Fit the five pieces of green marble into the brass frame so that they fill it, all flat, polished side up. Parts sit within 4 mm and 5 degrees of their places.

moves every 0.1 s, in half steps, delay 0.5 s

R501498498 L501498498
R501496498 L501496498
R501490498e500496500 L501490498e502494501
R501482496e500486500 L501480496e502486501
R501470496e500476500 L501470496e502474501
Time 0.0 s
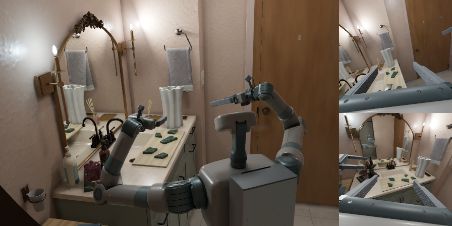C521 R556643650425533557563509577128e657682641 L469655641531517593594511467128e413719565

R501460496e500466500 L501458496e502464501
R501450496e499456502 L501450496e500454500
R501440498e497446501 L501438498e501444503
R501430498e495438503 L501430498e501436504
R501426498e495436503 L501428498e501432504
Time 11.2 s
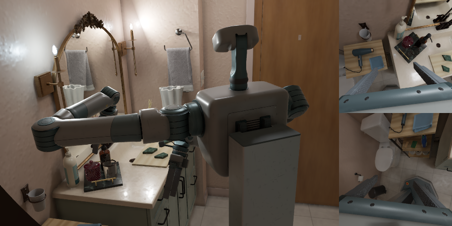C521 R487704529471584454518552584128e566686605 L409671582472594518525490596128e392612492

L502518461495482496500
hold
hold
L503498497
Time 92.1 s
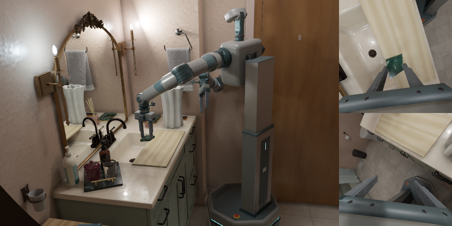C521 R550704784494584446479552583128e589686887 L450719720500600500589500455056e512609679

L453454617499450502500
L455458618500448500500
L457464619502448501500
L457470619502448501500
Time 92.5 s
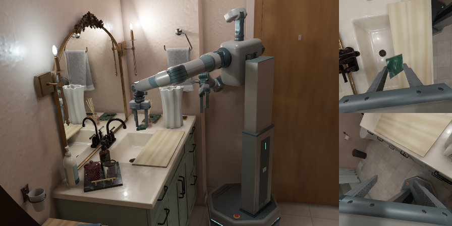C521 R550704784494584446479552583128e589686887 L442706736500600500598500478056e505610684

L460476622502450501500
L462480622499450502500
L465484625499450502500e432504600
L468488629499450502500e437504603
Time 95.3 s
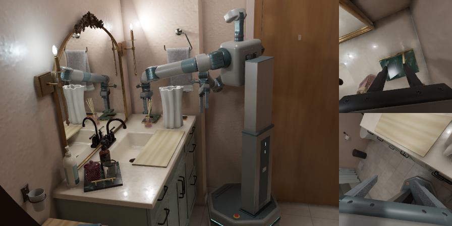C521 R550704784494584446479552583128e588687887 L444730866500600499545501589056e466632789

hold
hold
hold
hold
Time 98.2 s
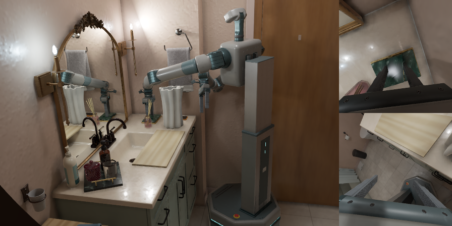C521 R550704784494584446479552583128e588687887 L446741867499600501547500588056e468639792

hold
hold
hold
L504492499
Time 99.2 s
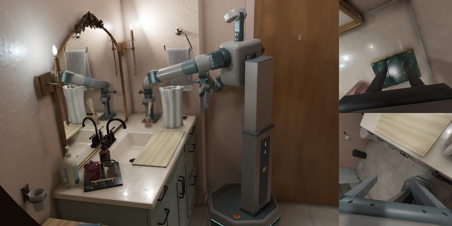C521 R550704784494584446479552583128e588687887 L446741867500600500547500588061e469639792

L481392454510502514500
L479378443513504517500e479430398
L481374435515506518517e484428389
L484374432515506518500
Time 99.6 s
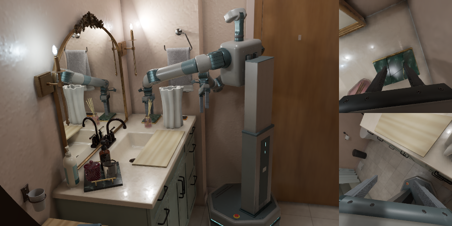C521 R550704784494584446479552583128e588687887 L445735867499600501547500588061e467636789

L489376429515508518525
L496376429515506518500
L498376428517504520508
L505376426517502520500
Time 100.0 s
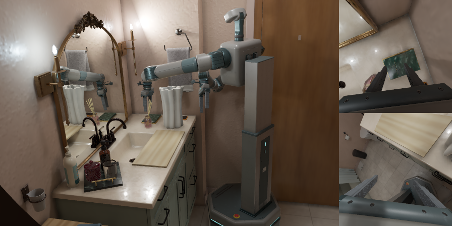C521 R550704784494584446479552583128e588687887 L442721860492599506548498588064e464629778

L510380423517498520500
L515392427515496518500
L518408432513494517500
L516430444512494514500
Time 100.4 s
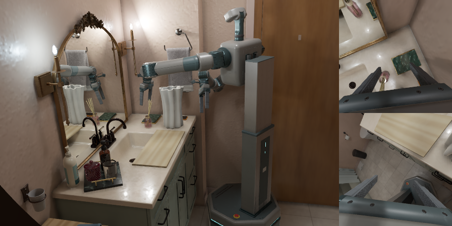C521 R550704784494584446479552583128e589686887 L440702849482597516552496586110e463619759

L515450454509492511500
L512470468
L511486480503496503500
hold
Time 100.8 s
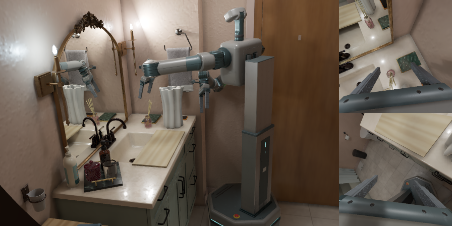C521 R550704784494584446479552583128e589686887 L441682836470592525551493586110e468612735

hold
hold
hold
hold
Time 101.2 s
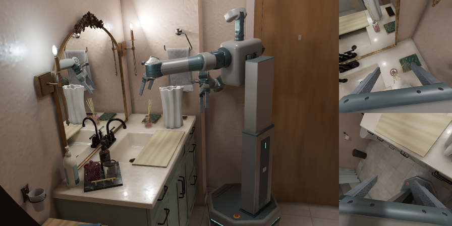C521 R550704784494584446479552583128e589686887 L443676830465590528549492587110e471611728

hold
hold
hold
hold
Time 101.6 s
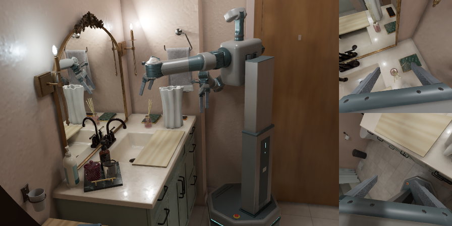C521 R550704784494584446479552583128e589686887 L443676830465589528548492587110e472611726

hold
hold
hold
hold
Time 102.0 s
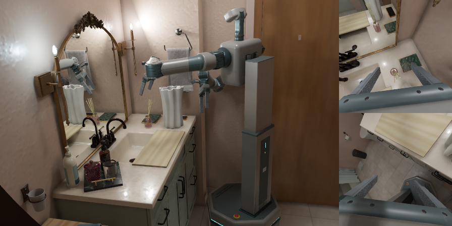C521 R550704784494584446479552583128e589686887 L443676830465589528548492587110e472611726

hold
hold
hold
hold
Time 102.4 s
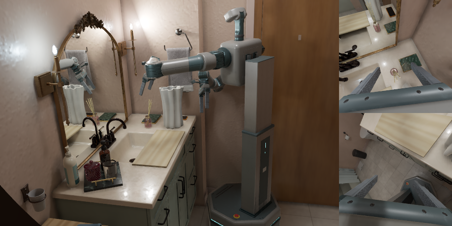C521 R550704784494584446479552583128e589686887 L443676830465589528548492587110e472611726

done
